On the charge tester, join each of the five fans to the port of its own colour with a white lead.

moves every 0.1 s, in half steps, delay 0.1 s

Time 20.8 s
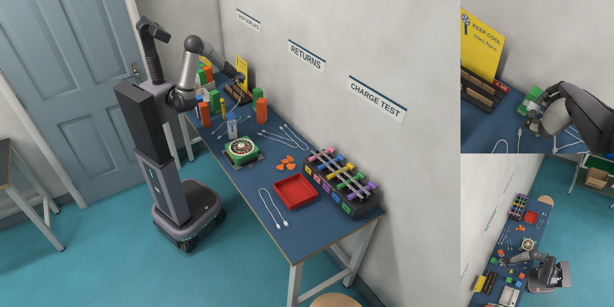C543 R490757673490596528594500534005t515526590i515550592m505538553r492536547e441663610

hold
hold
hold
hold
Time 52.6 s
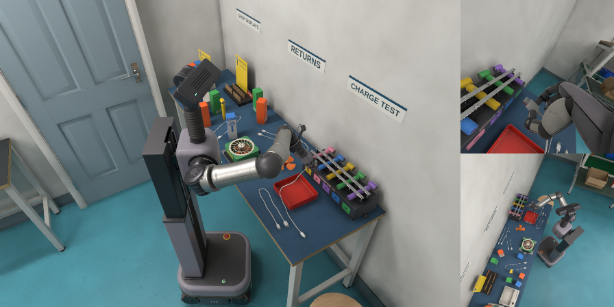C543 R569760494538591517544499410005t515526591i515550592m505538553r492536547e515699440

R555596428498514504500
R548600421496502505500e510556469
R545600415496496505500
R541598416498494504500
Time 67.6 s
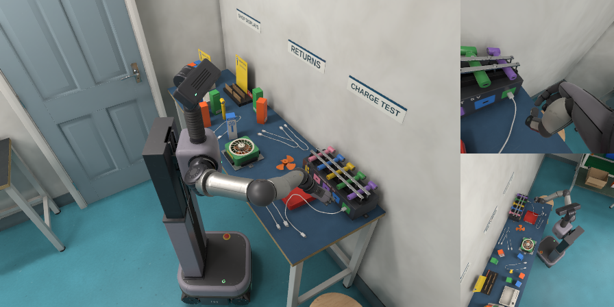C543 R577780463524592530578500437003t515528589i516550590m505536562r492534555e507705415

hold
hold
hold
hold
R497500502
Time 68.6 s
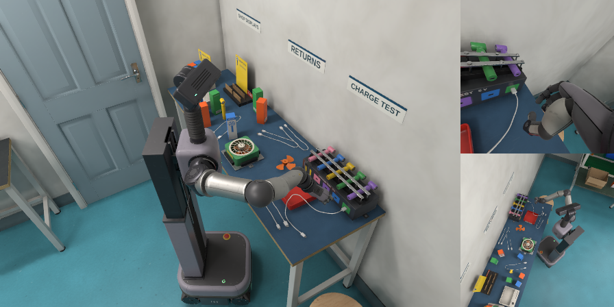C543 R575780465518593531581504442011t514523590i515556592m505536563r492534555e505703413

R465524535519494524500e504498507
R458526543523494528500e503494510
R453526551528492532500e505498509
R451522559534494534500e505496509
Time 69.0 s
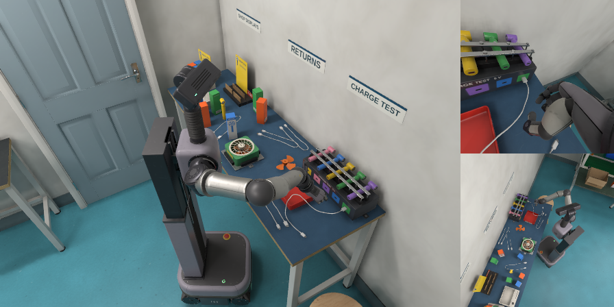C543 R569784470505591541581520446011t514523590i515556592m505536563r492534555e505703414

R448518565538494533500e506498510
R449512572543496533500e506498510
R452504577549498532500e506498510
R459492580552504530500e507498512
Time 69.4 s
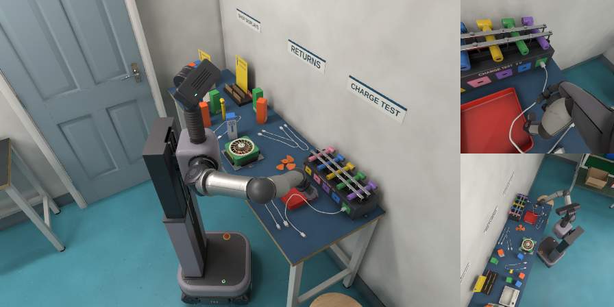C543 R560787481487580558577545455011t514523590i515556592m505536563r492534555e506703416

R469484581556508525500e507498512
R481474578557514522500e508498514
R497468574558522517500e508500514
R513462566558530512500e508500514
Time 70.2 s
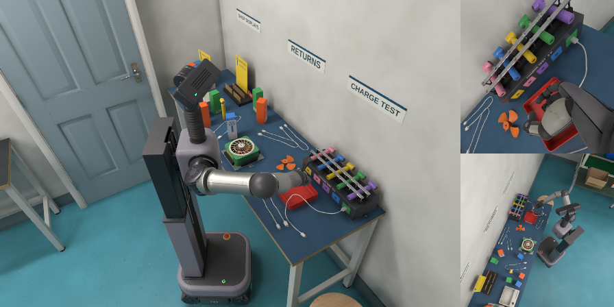C543 R561777503496529596559578478011t514523590i515556592m505536563r492534555e509702421

R579484477526568496500e507498517
R580498455515574498500e508498518
R576510432504578500500e508498518
R566524415495582503500e508498518
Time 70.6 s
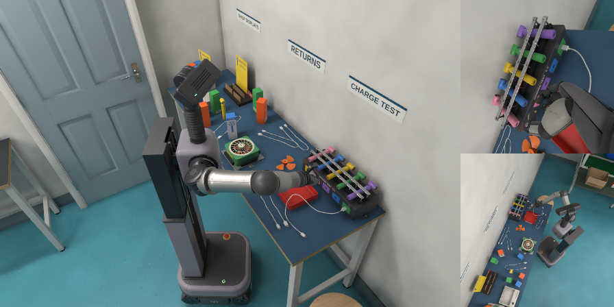C543 R574774500532515594551580469011t514523590i515556592m505536563r492534555e510702423

R551536398486582508500e508496521
R533546386478582513500e508498521
R511554377470580520500e508498521
R489558374464576526500e507498519
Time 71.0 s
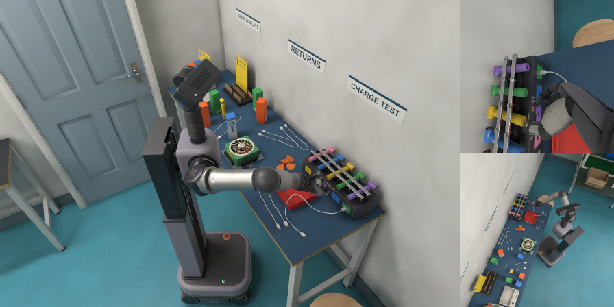C543 R584780483568523570529579446011t514523590i515556592m505536563r492534555e511702426

R468560375460572535500e507498519
R449558382459566540500e507498519
R431552390460562547500e507498519
R415546402462556550500e507498519
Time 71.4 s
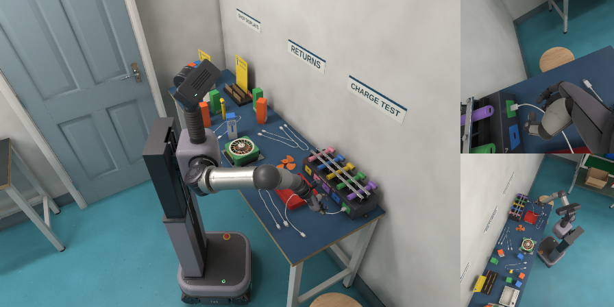C543 R580791461582548533491566426011t514523590i515556592m505536563r492534555e512701429

R404538415464552554500
R399530427467546554500
R397522440470542555500
R398516453476538554500e505502513
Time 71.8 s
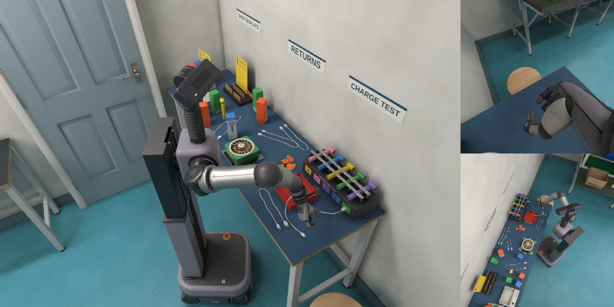C543 R565798446569572499454543423011t514523590i515556592m505536563r492534555e513701431

R403508464479532552500e504498514
R410502476484528549500e504498514
R419498485488524542500e503498512
R429496490490522538500e502500508
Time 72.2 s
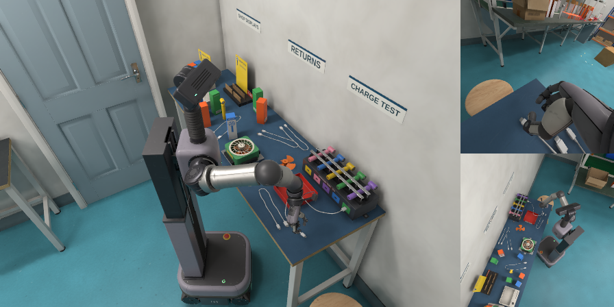C543 R549800440545587480432519429011t514523590i515556592m505536563r492534555e514701433

R440494493493518532500e502500508
R454494497495514526500
R465494500497510518500
R478496501498506513500
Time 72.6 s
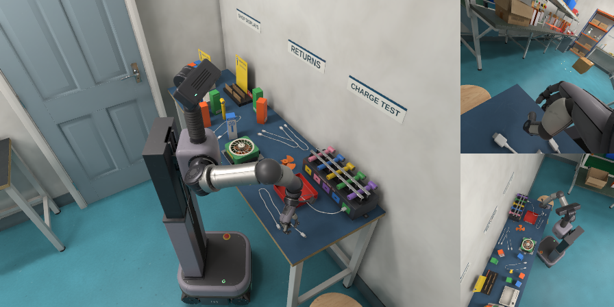C543 R539799438527593473424504436011t514523590i515556592m505536563r492534555e514701434

hold
hold
hold
R498500504
R496506521500506500500
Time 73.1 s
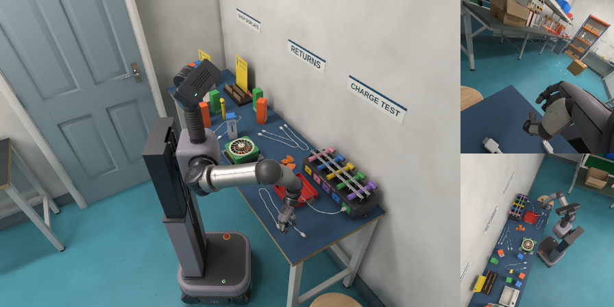C543 R537799438522593472422500437011t514523590i515556592m505536563r492534555e514701434

R494514541500514500500
R490526571499524498500
R489534592499532498500
R487540608499536498500
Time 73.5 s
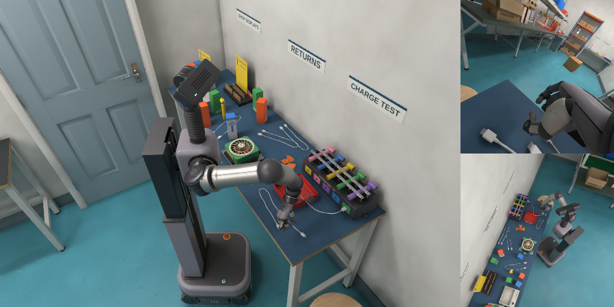C543 R536802444520593470417500444011t514523590i515556592m505536563r492534555e516704437

R485540609500536500500
R486536591500530500500
R489528572500524500500
R493516543
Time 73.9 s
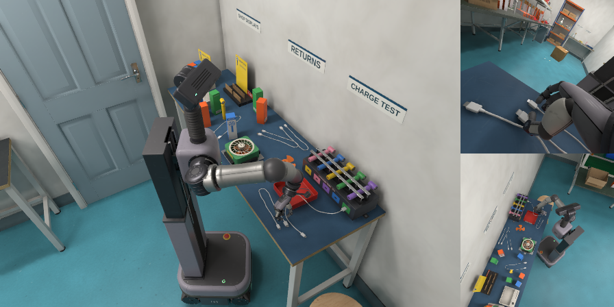C543 R534808460515593467408500460011t514523590i515556592m505536563r492534555e520713447

hold
hold
hold
hold
hold
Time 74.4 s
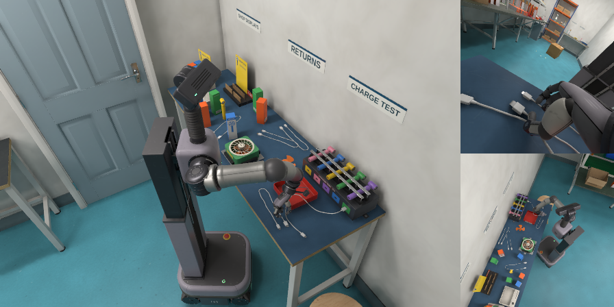C543 R534809464513593466407500464011t514523590i515556592m505536563r492534555e520716450

hold
R504510484500502500500
R510520469500504500500
R514532452500506500500
R516536449
R513538460
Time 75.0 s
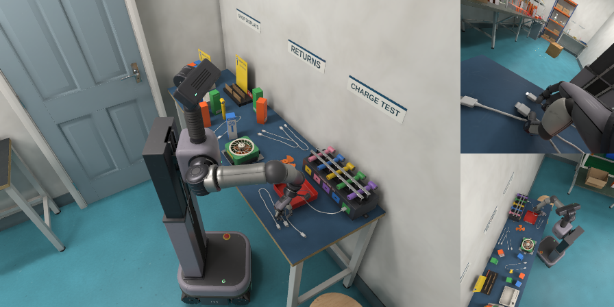C543 R535812460513593466406500465011t514523590i515556592m505536563r492534555e521718448

R508536474500502500500
R503526489
hold
hold
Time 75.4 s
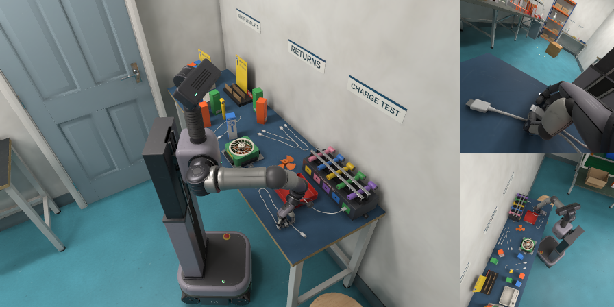C543 R537817455511593466406499467010t514523590i515555591m505536563r492534555e521722446

Ri499501501
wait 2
Ri499501502
R503510501t499496500i498506502
R506510503t500496500i498507502
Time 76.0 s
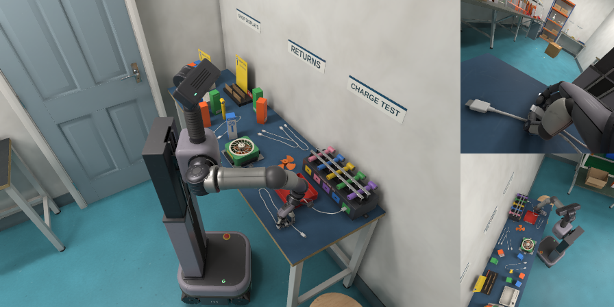C543 R537817455511593465406499467010t514523590i515555591m505536563r492534555e521722446

R506510510i498507501
R499510519t500499500i498506501
R494510525
R487508526
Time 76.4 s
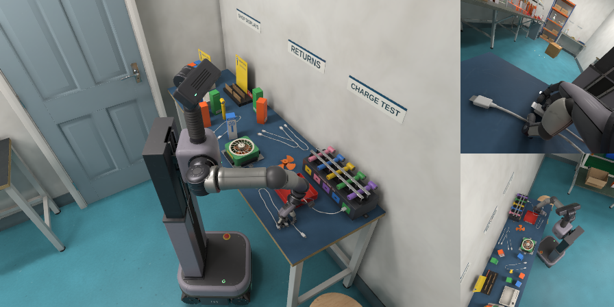C543 R538818456511593465406499467016t514519590i514560591m505536563r492534555e521723447

R485504522i499501501
hold
Rt497500500
hold
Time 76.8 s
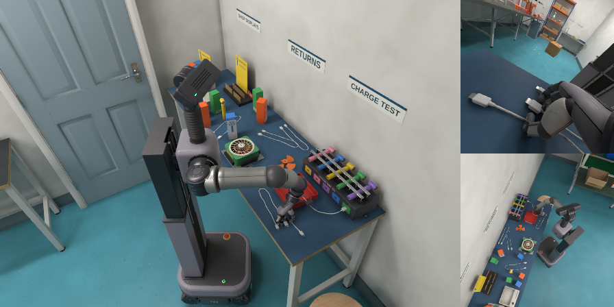C543 R536818459512593466406500467017t516519590i514560591m505536563r492534555e521723448

Rt497500500
hold
Rt498504500i500497501
R496500505t499505500i500496500
R498498504i501495500
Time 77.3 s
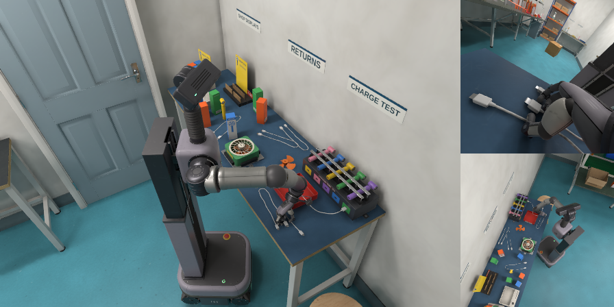C543 R536818459512593466406500467015t515520590i514559591m505536563r492534555e521723448

Ri501495500
Ri501495500
R497498502t500502500i500495500
Rt500502500i500495500
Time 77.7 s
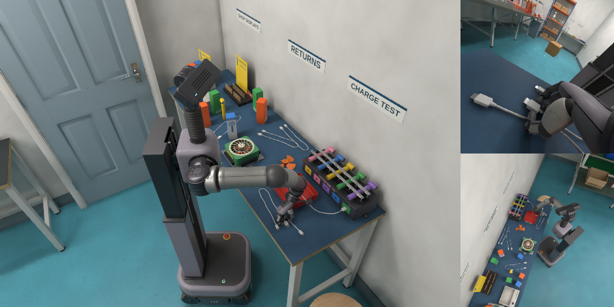C543 R536818459512593466406500467009t515523590i515553591m505536563r492534555e521723448

Rt500503500i500495500
Rt500504500i501495500
Rt500501499i501498499
Rt500504498i501496498m500500498r500500498
Rt500505498i501495497m500500497
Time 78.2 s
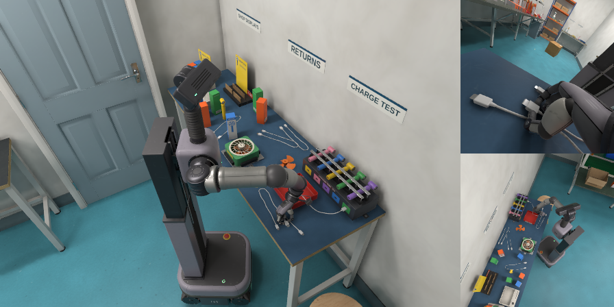C543 R536818459512593466406500467006t515524591i515550592m505536563r492534555e521723448

Rr500500497
Rm500500497
Rm500500497r500500498
R500486500500498500500t500508497i501493496r500500498
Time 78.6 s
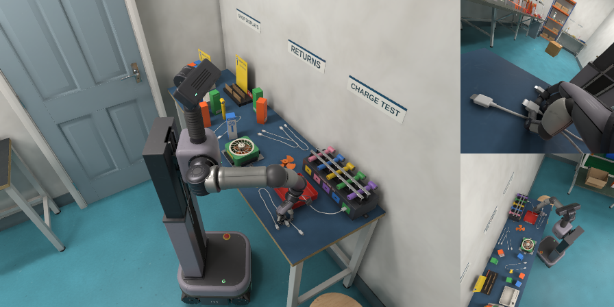C543 R536818459512593466406500467005t515525591i516549592m505536559r492534552e521723448

R503462501500496500500t501511495i502489494m500500497r500500498
R510442506500486500500t501512495i502488494r500500498
R521434508500472500500m500500497r500500498
R530442512500458500500r500500498
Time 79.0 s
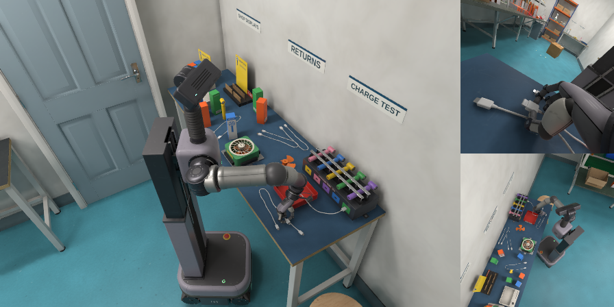C543 R537812460513593467407500463005t515525590i519549592m505537556r492534550e521719448

R537456515500452500500r500501498
R540470516500448500500t502512494m500501498
R540480516500448500500
R540484516500446500500
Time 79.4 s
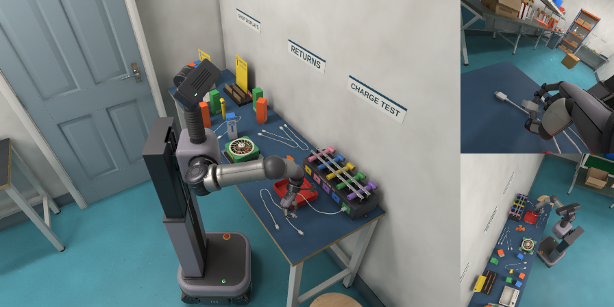C543 R543806462521593471419500441005t514525591i520548592m505537553r492535548e520713450

R541486515500446500500r500501499e496482525
R541486515500448500500
R540488513500448500500
R540488513500448500500
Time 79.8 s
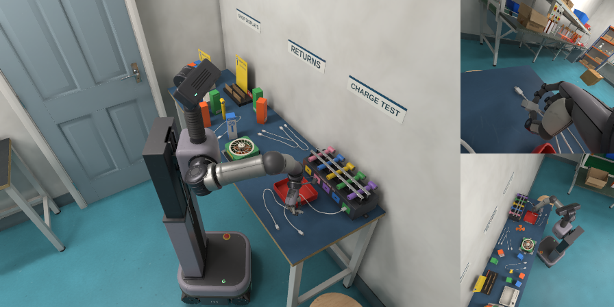C543 R550804464528594479440500420005t514525591i520549592m505537553r492536547e520711454

R540488513500446500500
R541486515500446500500
R541486515500446500500
R541486515500448500500
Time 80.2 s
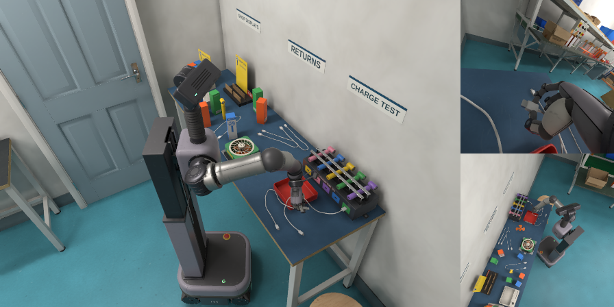C543 R557802467533594488466500406005t514526591i520549592m505537553r492536547e519708456

R541486515500448500500
R541486515500448500500
R540486513500448500500
R541488515500448500500
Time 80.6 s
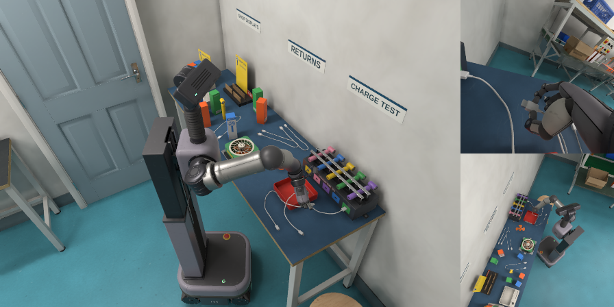C543 R564800469535594498494500400005t514526591i520549592m505537553r492536547e518705455

R543486514499446498500
R547490517500446500500
R551494519500446500500
R560510523500454500500
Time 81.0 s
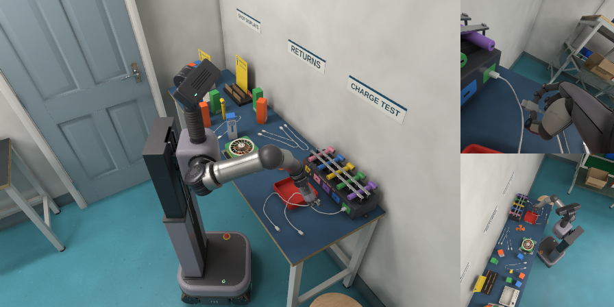C543 R571798472534594508523500403005t514526591i520549592m505537553r492536547e517703454

R571530530499464498500
R574544535500476500500
R572548536
R561542534
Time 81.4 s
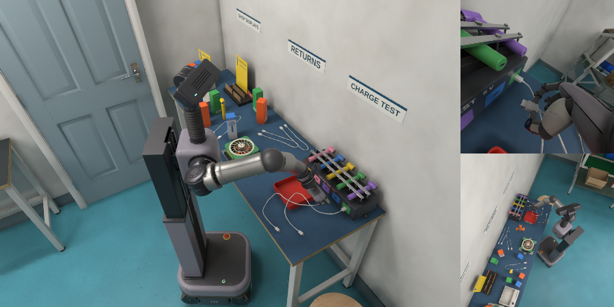C543 R582803476531594514541500409005t514526591i520549592m505537553r492536547e519708455

R551534528
R535522521
R521512513
R509504507
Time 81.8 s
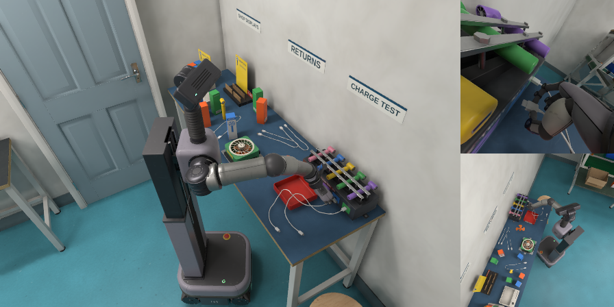C543 R590808481531594514542500409005t514526591i520549592m505537553r492536547e521719459

hold
hold
hold
hold
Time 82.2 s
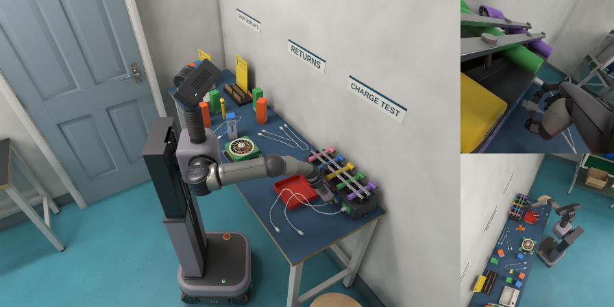C543 R591809481531594515542500409005t514526591i520549592m505537553r492536547e521721460

hold
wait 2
R498498501503508501500
R499498503504518502500
R499500503505526501500
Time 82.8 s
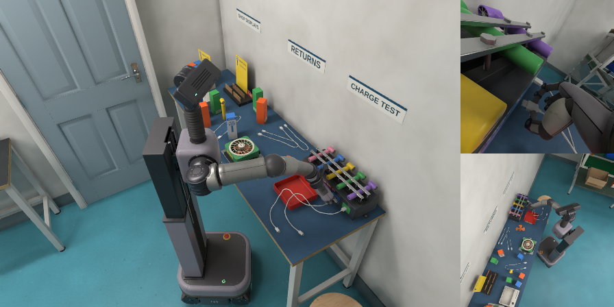C543 R591809481531594515541501409005t514526591i520549592m505537553r492536547e521721460

R500500504506526503500
R499500503505520501500
hold
R498498501
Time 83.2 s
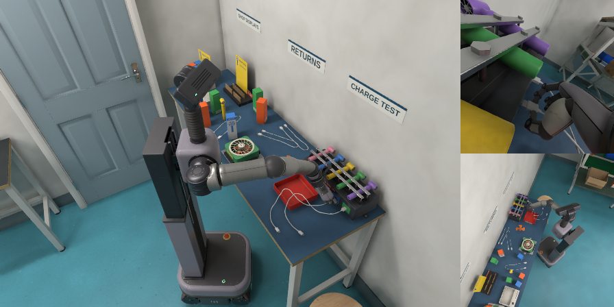C543 R591809481532594513529504404005t514526591i520549592m505537553r492536547e521724462

hold
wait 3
R501498502
R502496503
R505496504
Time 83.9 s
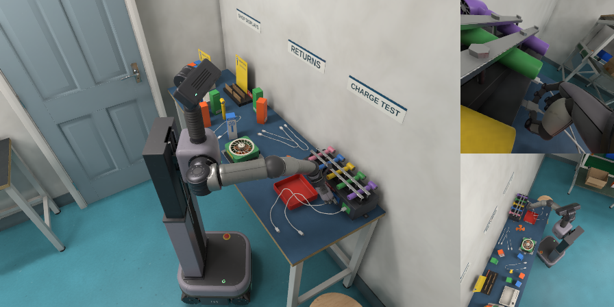C543 R591809481532594513527504404005t514526591i520549592m505537553r492536547e521724462

R505498504
R505498504
hold
R504498502
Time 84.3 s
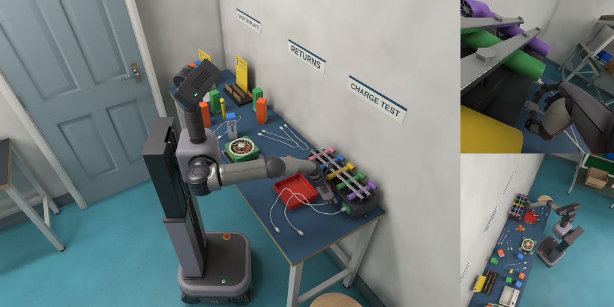C543 R592809482532594513527504404005t513526591i520549592m505537553r492536547e521725463

hold
hold
Rt504512494i497489492
hold
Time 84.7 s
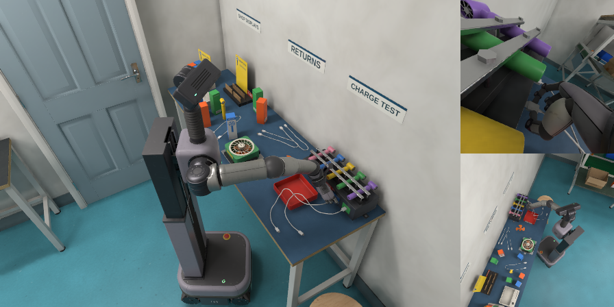C543 R592809482532594513527504404005t513526590i520549592m505537553r492536547e520725463

hold
hold
hold
hold
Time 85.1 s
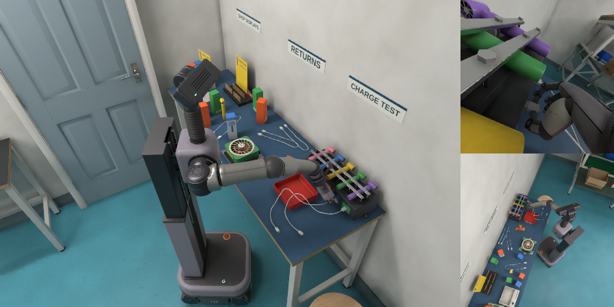C543 R592809482532594513527504404005t513526591i521548592m505537553r492536547e520725463

hold
R502498503500502500500t505514493i497487491
R503496505t505519489i498483487
R503498505t505520489i499482487
R504498507501498497500t504521488i503481487
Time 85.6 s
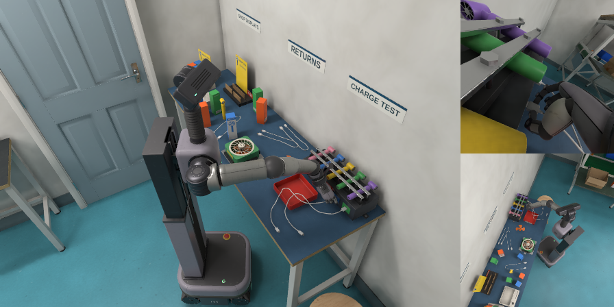C543 R593809482532594513527504404005t515525591i517549592m505537553r492536547e520726463

R506498506502496492500
R509498507504494486500
R507498505502494487500
R507498505502496492500
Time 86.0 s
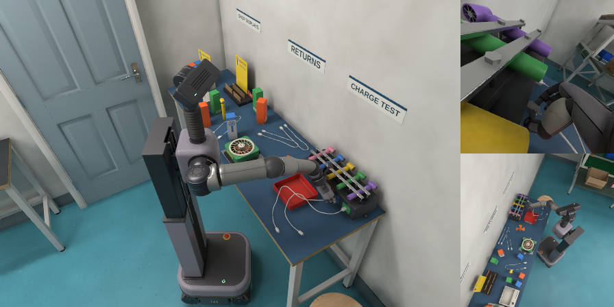C543 R593808483535593514528504404005t516525591i515549592m505537553r492536547e520726463

Rt501521487
hold
hold
hold
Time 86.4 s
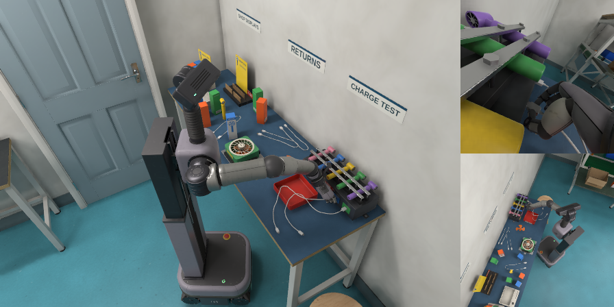C543 R593808483538591516530504405005t516526591i515549592m505537553r492536547e520725463

hold
R504500500497490499500t500517491i504483489
R503498498496482498500t499515492i503485491
Rt498513493i503487492
R502498499t498511494i503488493
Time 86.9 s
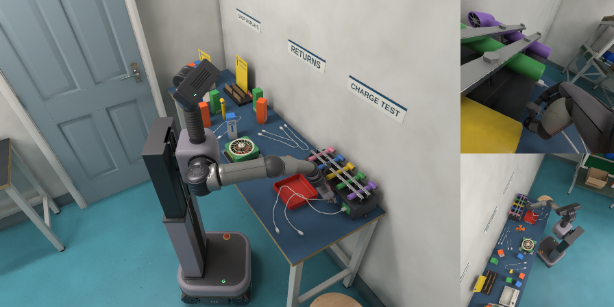C543 R593808483537591516533503406005t516526591i515549592m505537553r492536547e521724462

Rt499510495i502489494
hold
Rt499509496
Rt500508496i502490494
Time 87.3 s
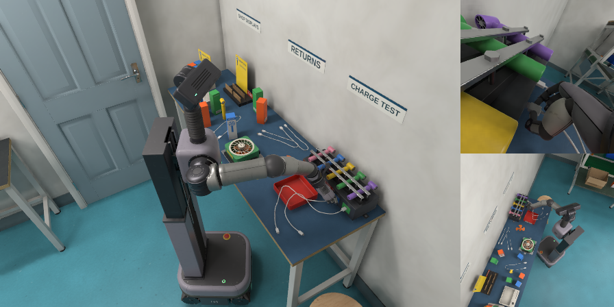C543 R594808483537591517537502407005t513526591i515550592m505537553r492536547e521723462

Rt500508497
Ri502490495
hold
Ri502491495
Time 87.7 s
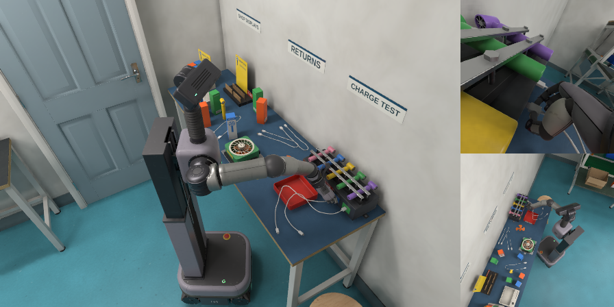C543 R594808483537591517537502407005t513525591i515550592m505537553r492536547e521723461

hold
hold
R502498503t501512494i503486491m500500501r500500501
R503498505500502500500t502518490i504481486
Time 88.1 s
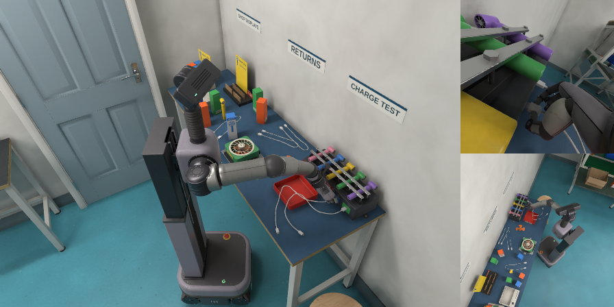C543 R594808483537591517537502407005t513526591i516550593m505537553r492536547e521723461

R506498506501502497500t502520489i504479485
R507498508501504495500i505479484r500500499
R508498509503504489500m500500499
R507500512505504485500
